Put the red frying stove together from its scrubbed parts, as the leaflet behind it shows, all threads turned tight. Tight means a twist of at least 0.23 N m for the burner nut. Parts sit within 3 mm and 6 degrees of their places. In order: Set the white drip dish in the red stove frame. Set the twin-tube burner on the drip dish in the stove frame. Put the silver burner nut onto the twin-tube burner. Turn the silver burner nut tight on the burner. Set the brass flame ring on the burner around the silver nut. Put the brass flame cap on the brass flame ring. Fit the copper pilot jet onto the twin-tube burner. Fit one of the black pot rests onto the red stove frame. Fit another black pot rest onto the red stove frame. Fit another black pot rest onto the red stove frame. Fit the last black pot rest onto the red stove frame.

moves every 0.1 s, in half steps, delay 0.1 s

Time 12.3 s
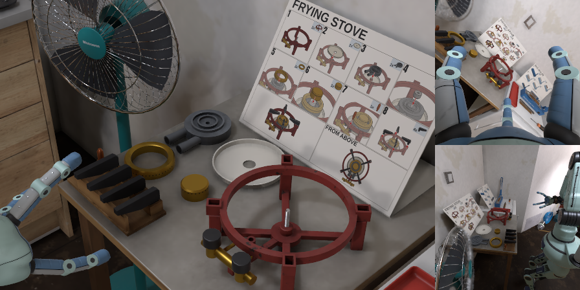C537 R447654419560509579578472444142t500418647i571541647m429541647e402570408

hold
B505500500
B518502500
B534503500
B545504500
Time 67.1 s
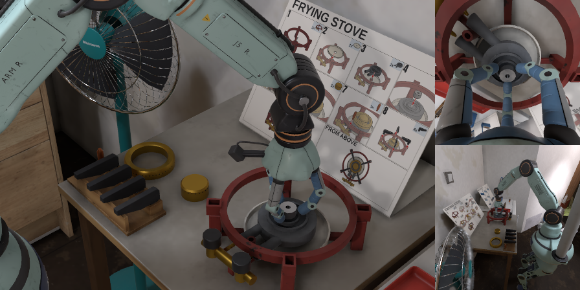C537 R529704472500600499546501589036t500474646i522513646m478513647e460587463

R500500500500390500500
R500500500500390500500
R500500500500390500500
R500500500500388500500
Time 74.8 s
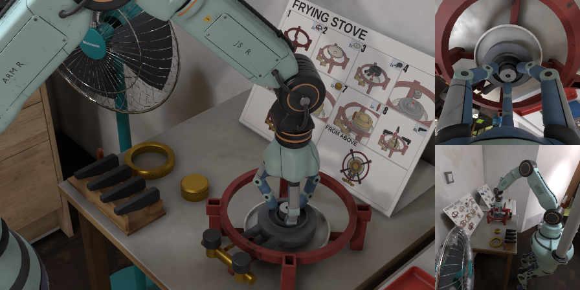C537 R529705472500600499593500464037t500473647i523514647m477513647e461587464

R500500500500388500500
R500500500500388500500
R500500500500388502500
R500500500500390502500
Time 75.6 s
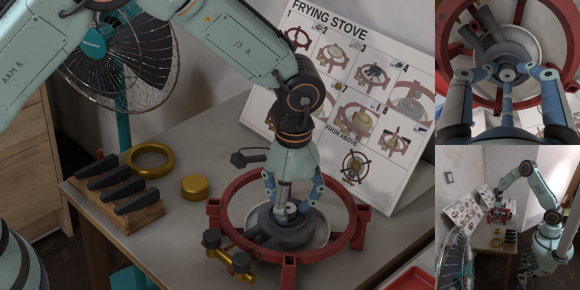C537 R529705472500600499527501596037t500473647i523514647m477513647e461587464

R500500500500388500500
R500500500500388500500
R500500500500390500500
R500500500500390500500
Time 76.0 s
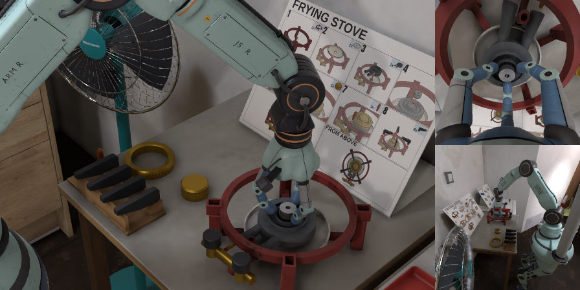C537 R529705472500600499446501584037t500473647i523514647m477513647e461587464

R500500500500388500500
R500500500500396500500
R500500500500434500500
hold
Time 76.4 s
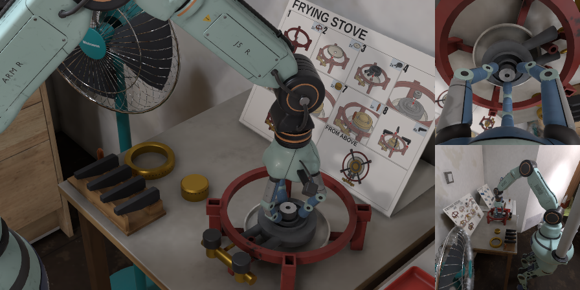C537 R529705472500600499402500519037t500473647i523514647m477513647e461587464

hold
hold
Rt500506500i495497500m504498500
hold
Rt500506500i495497500m504497500
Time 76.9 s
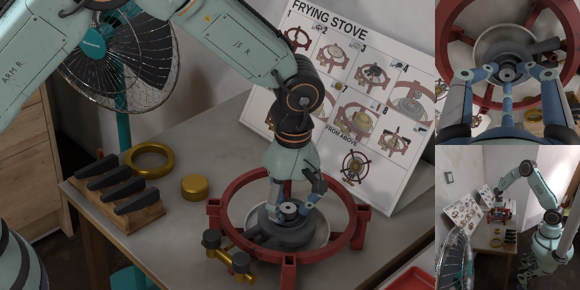C537 R529705472500600499400500509035t500475647i522513647m478513647e461587464

Rt500501500i495497500m504497500
Ri495497500m504497500
Ri499499499m505498500
Rt500509496i491495495m508496496
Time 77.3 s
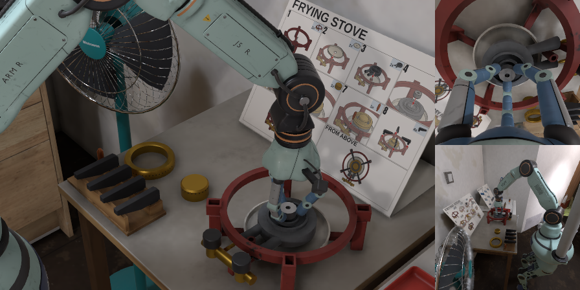C537 R529705472500600499400500509026t500478647i517510648m482510647e461587464

R500500500t500516493i483490490m516492491
Rm515492491
hold
R500498500500524500500
R500498500500568500500
R500498500500600500500
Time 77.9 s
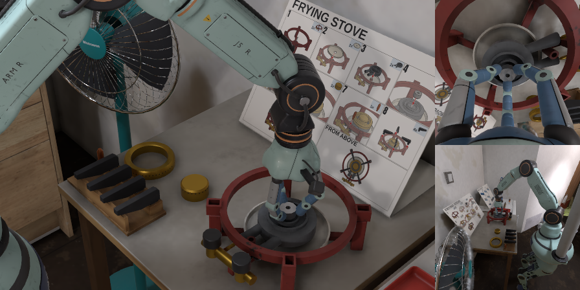C537 R529705472500600499403500523023t500480646i517510647m484509646e461587464

R498498498500610500500t500514494i482490490m515491491
R498498498500610500500t500516493i480489489m517490490
R498498500500612500500t500518492i479488487m520489488
R500498500500612500500t500519491i478487486m521488487
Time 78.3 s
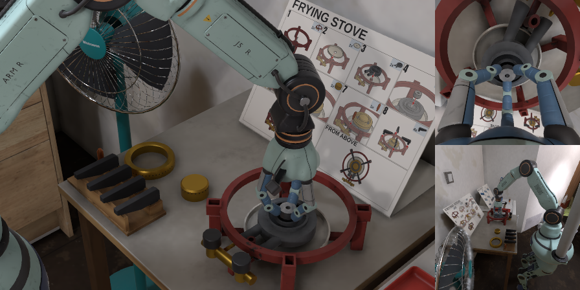C537 R529705472500600499450501587023t500480646i516510646m483509646e461587464

R498498500500610500500t500518491
R498498500500612500500i478486486
R498498500500612500500
R498498500500612500500
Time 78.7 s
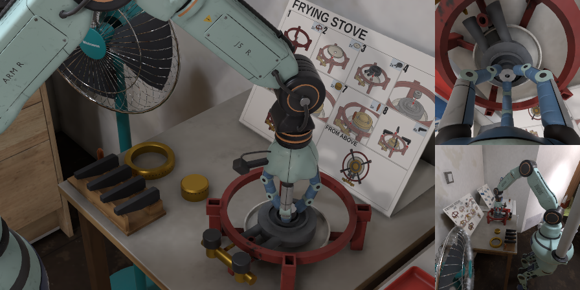C537 R529705472500600499531501595023t500480646i516510646m483509646e461587464

R498498500500612500500
R498498500500610500500
R498498500500612500500
R498498500500612500500m522489487
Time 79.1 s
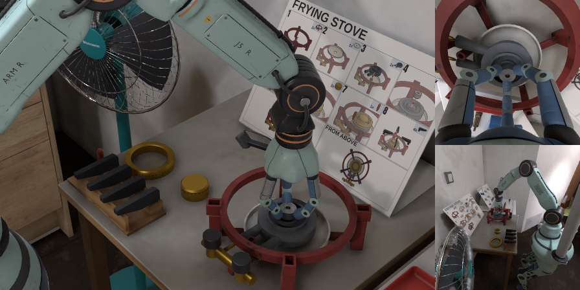C537 R529705472500600499591501542023t500480646i516510646m483509646e461587464

R500498500500612500500
R500498500500612500500
R498498500500612500500
R498498500500612500500
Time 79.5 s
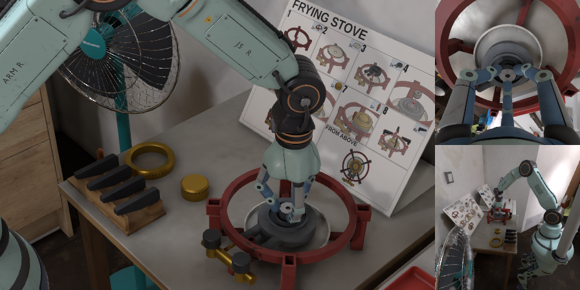C537 R529705472500600499592500460023t500480646i516510646m483510646e461587464

R500498500500612500500
R500498500500612500500
R500498500498610500500
R498498500498610500500
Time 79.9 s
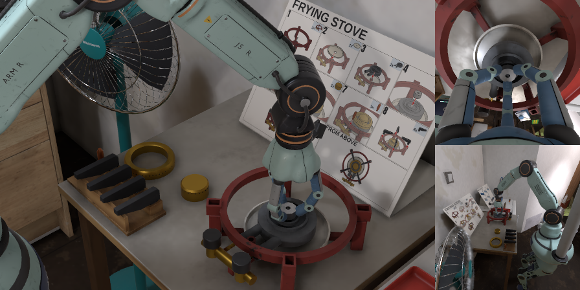C537 R529705472500600499532499405023t500480646i516510646m484510646e461587463

R498498500500612498500
R500498500500612498500
R500498500500610500500
R500498500500610500500
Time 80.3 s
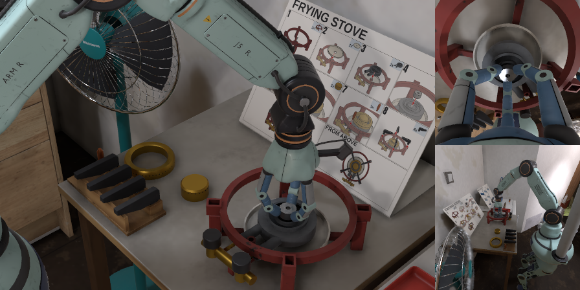C537 R529705472500600499452499412022t500480646i517510646m484510646e461587464

R498498500500612500500
R498498500500588500500
R500498500500542500500
hold
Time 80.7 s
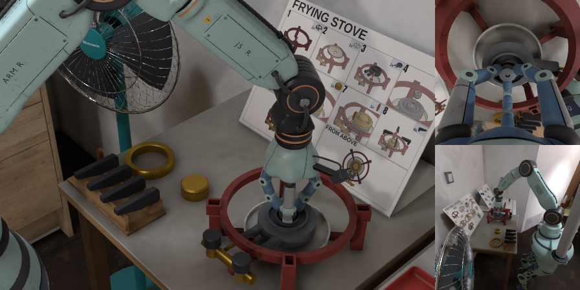C537 R529705472500600499407500463022t500480646i517510646m484509646e461587464

Rt500512495i484490491m515491491
R498498500500500500500
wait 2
Rt500507497i491495496m508496496
Rt500501500i499500500m500500501
Rt500498500i502501500m498501500
Rt500496500i503502500m497502500
Rt500495499i505503499m495503499
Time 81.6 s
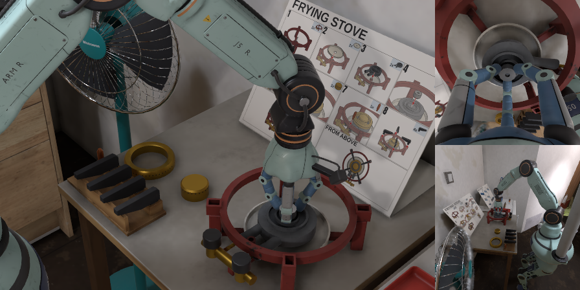C537 R529705472500600499406500465026t500478647i519510647m482510647e461587464

hold
Rt500498500m497502500
Ri501501500
R502500500500476500500
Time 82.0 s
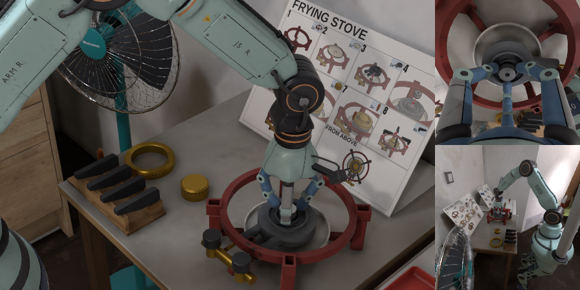C537 R529705472500600499406500465036t500473646i523513646m478513646e461587464

R500500500500432500500
R500500498500400500500
R500500500500390500500
R500500500500388500500
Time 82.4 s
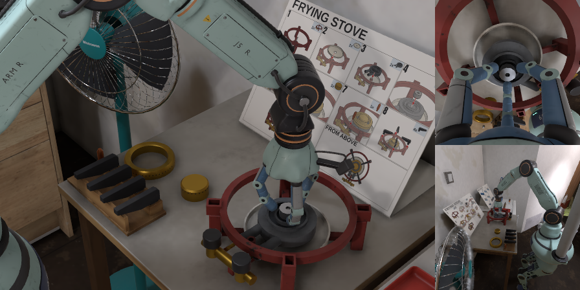C537 R529705472500600499430499429037t500473647i523513646m477513646e461587464

R500500500500388500500
R500500500500390500500
R500500500500388502500
R500500500500388502500
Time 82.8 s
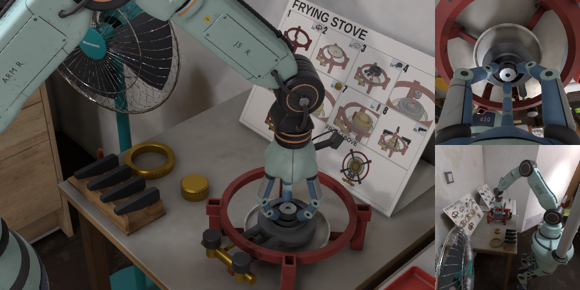C537 R529705472500600499496499400037t500473647i523513646m478513646e461587464

R500500500500388500500
R500500500500390500500
R500500500500390500500
R500500500502388500500
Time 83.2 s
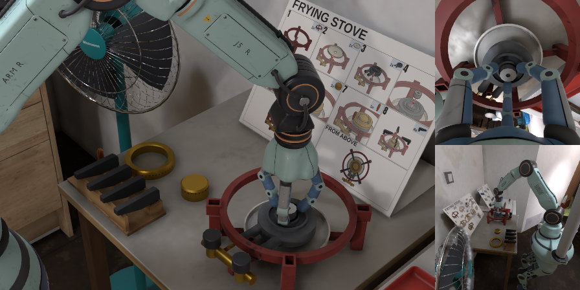C537 R529705472500600498578499437037t500473647i523513646m478513646e461587464

R500500500502388502500
R500500500500388502500
R502500500500390500500
R500500500500388500500
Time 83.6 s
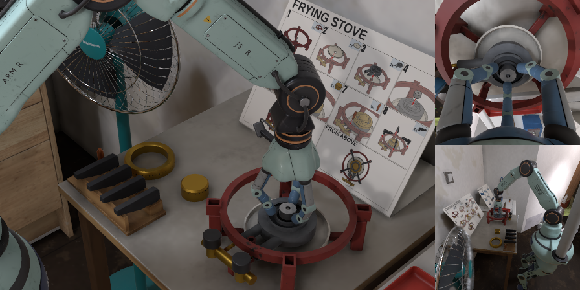C537 R529705472499600499599501515037t500473647i523513646m478513646e461587463

R500500500500388500500
R500500500500388500500
R500500500500390500500
R500500500500388500500
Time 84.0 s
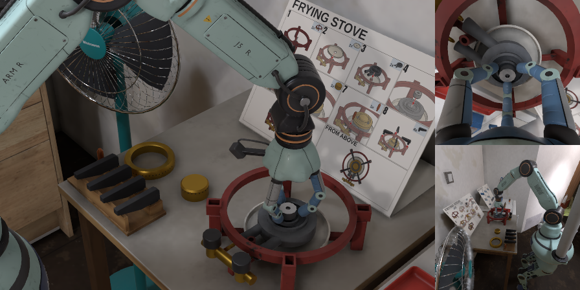C537 R529705472500600499555501583037t500473647i523513646m478513646e461587464

R500500500500390500500
R500500500500390500500
R500500500500390500500
R500500500500388500500
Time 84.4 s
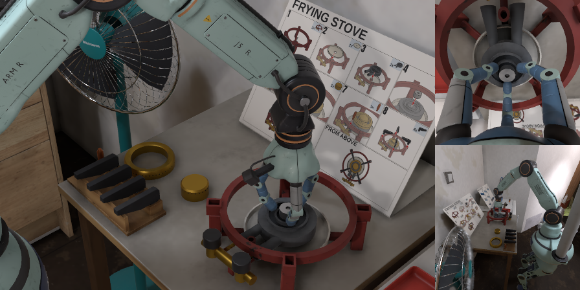C537 R529705472500600499476501597037t500473647i523513646m478513646e461587464

R500500500500388500500
R500500500500390500500
R500500500500388500500
R500500500500414500500
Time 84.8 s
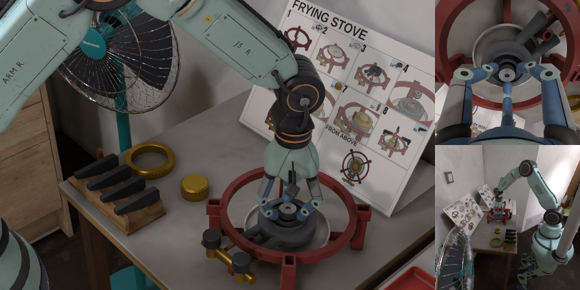C537 R529705472500600499412501547037t500473647i523513646m478513646e461587464

R500500500500458500500
hold
hold
Rt500505500i496498500m504498500
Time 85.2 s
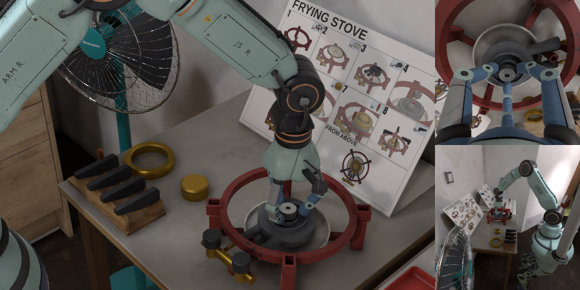C537 R529705472500600498400500509037t500473647i523513646m478513646e461587464

hold
Rt500505500i496498500
Rt500505500i496498500m504498500
Rt500505500i496498500m504498500
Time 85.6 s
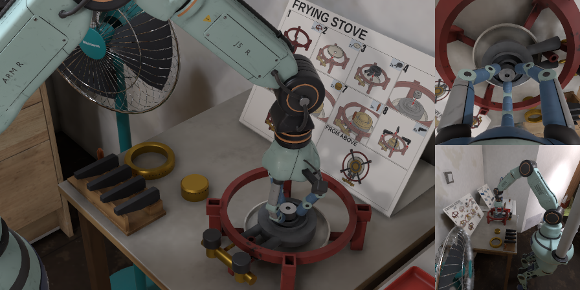C537 R529705472500600498400500510029t500478647i520512646m481511646e461587464

Rt500500499i496497500m501499500
Rt500505498i495497498m505497498
Rt500514494i486491492m515491492
Rt500521490i478487486m523487486
Rt500517492i483490489m518489489
R500498500500508500500i483489490m517489490
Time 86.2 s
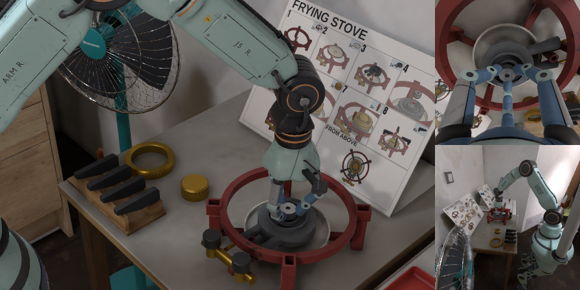C537 R529705472500600498400500510023t500481647i516510646m484510646e461587464

R500498500500546500500
R500498500500586500500
R500498500500604500500
R500498500500608500500t500518491i481488488m519487488
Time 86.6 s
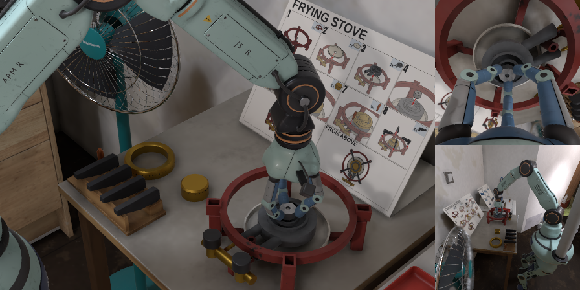C537 R529705472500600498405500533022t500481647i516510646m484510646e461587464

R500498500500610500500t500520490i478487486m521485486
R500498500500610500500t500522489i476485484m524484484
R500498500500608500500
R498498500500610500500
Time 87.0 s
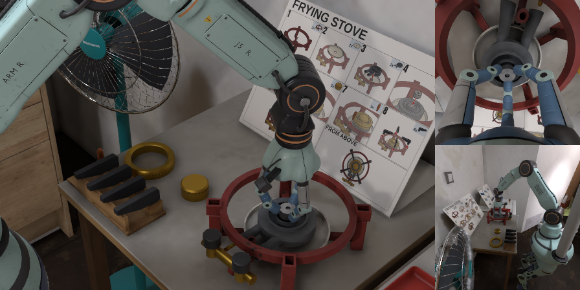C537 R529705472500600499467501595022t500481646i516510646m484510646e461587464

R498498500500610500500m523483484
R498498500500610500500
R498498500500610500500
R498498498500610500500
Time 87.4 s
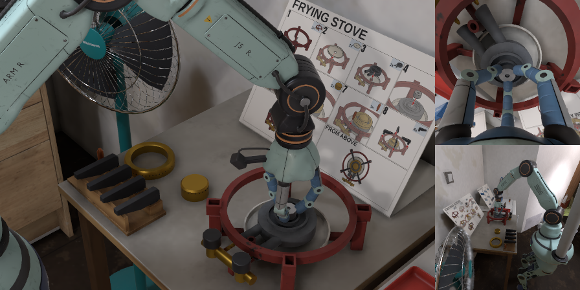C537 R529705472500600499547501588022t500481646i516510646m484510646e461587464

R498498498500610500500
R498498500500610500500
R498498500500610500500
R498498500500610500500
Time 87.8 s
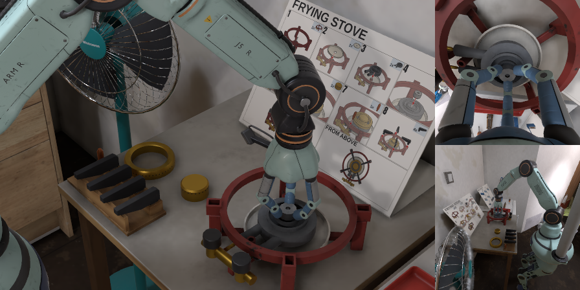C537 R529705472500600499597501526022t500481646i516510646m484510646e461587464

R498498500500610500500
R498498500500610500500
R498498500500608500500
R498498500500602500500m521480484
